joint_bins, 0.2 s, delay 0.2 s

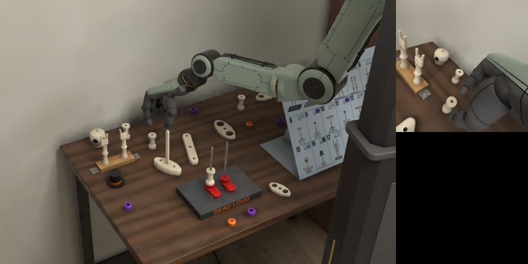R joints -40 10 74 12 -47 1, 474 411 82, -13 16 -98, 79 61 0, 20, tips 19 29 148, 20 84 150, 8 52 89, -14 48 80. Torso joints 775. Base. Camera -1049 776 1216, 76 -25 -60, -28 -96 3

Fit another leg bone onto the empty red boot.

127 131 116 129 137 127 43 128 128 128 128 128 128 128 128 128 128 128 128 128 128 128 128
